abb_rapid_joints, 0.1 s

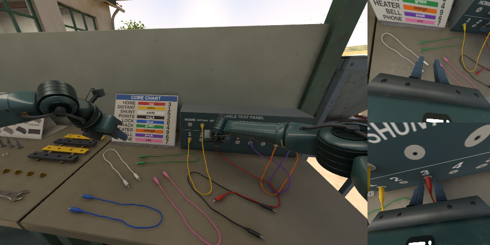R joints 98 12 -113 64 -112 52 66, 700 -78 82, 65 -2 -76, -1 -100 2, 26. L joints 131 71 -114 122 -95 67 42, 478 281 227, 60 -11 -79, -18 -98 1, 26. Torso joints 386. Base. Camera 121 11 466, 90 11 -43, 12 -99 0
T_ROB_R: MoveAbsJ [97.5,12.4,-112.7,64.0,-112.4,52.3,66.1], vmax, fine, tool0;
T_ROB_R: g_MoveTo 25.6;
T_ROB_L: MoveAbsJ [131.3,71.0,-114.2,121.7,-95.2,67.2,42.4], vmax, fine, tool0;
T_ROB_L: g_MoveTo 26.1;
Set_torso [386.2];
Set_base [0.0,0.0,0.0];

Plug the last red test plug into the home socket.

T_ROB_R: MoveAbsJ [97.7,12.6,-112.8,64.5,-112.7,52.3,66.6], vmax, fine, tool0;
Set_base [-0.1,0.0,0.0];
